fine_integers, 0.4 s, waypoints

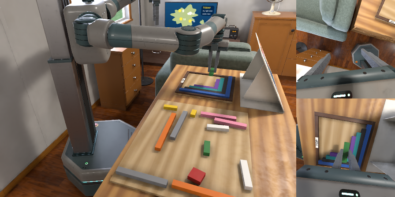R 697 -117 110, 0 -1 -100, 90 -44 1, 21. L 433 361 293, 0 0 -100, 0 -100 0, 128. Base. Camera 276 -1203 595, 5 86 -51, 100 -7 -3
69688,-11745,10966,26553,16610,-88,2112,43299,36117,29271,-31412,-15,32,12800,0,0,0

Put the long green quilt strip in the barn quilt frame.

69696,-10956,10855,26676,16553,-29,1813,43299,36085,29283,-31406,-13,15,12800,6,0,3
